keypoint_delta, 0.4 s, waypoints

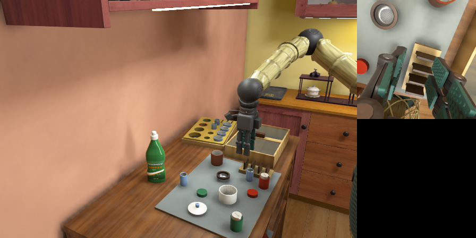R 249 532 989, 0 100 0, 53 0 85, 41. Camera 1408, -1 38 92, 100 2 0

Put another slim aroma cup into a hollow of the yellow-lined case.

R510520445500500499502500497
